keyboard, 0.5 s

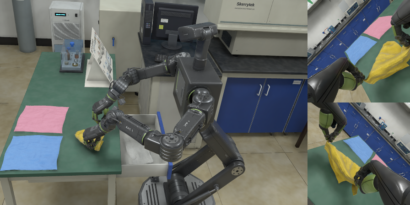R -183 1007 1317, 1 100 0, -94 1 -35, 0, tips 17 45 122, 23 55 126, 5 49 122, -10 43 56, -22 42 51. L -196 1004 1125, -1 100 0, 100 1 -10, 0, tips 14 -41 124, 26 -46 124, 7 -47 126, -10 -43 56, -22 -42 51. Base. Camera 1918, 5 55 84, 100 -9 0

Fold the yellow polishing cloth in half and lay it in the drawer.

R> a2 r21 w14 e1 L> d8 r19 w9 q1
